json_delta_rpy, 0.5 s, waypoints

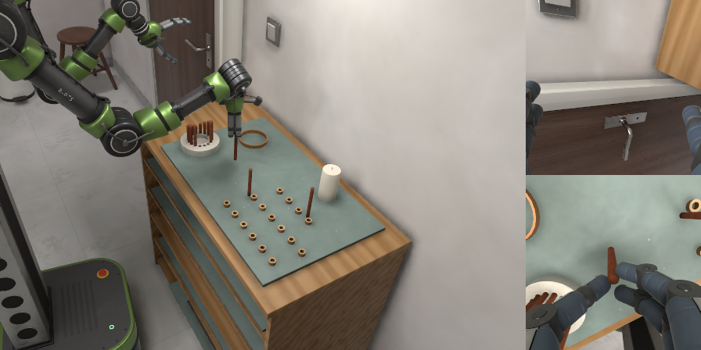R 643 -84 1022, 2 -4 -100, -30 -95 4, 3, tips 0 -11 145, 12 11 147, -12 7 146. L 576 327 1161, 91 19 -38, -37 -8 -93, 126, tips 0 75 145, 12 -74 147, -12 -74 147. Base. Camera 229 -1209 1825, 33 70 -63, 93 -37 6

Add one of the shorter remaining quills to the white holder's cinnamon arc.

{"right": {"position": {"x": -50.6, "y": 119.5, "z": -1.5}, "rotation": {"roll": -0.2, "pitch": 0.0, "yaw": 6.0}, "grip": 0.01, "thumb": {"thumb_x": 0.0, "thumb_y": 1.4, "thumb_z": -0.6}, "index": {"index_x": 0.0, "index_y": -2.4, "index_z": -0.9}, "middle": {"middle_x": 0.0, "middle_y": -0.1, "middle_z": -0.1}}, "left": {"position": {"x": 0.0, "y": 0.4, "z": -0.1}, "rotation": {"roll": -0.1, "pitch": 0.0, "yaw": 0.0}}}
